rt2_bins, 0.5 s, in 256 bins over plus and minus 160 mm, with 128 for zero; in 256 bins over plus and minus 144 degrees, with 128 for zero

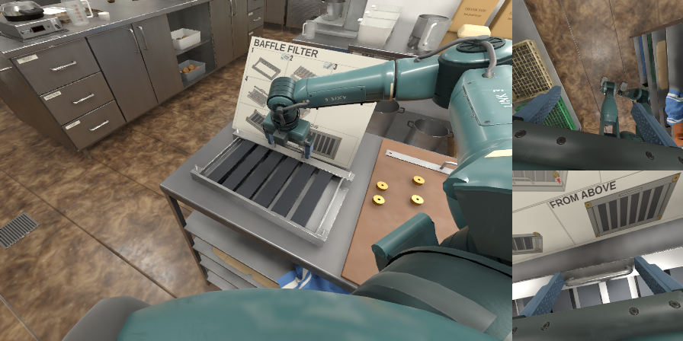R 497 -382 58, 17 -32 -93, -88 -47 0, 110. L 337 277 239, 0 1 -100, 0 -100 -1, 110. Base. Head -30 46. Camera 99 -40 493, 60 -35 -72, -50 -87 0

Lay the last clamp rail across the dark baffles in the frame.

0 117 120 160 128 128 128 0 128 128 128 128 128 128 0 128 128 128 128 128
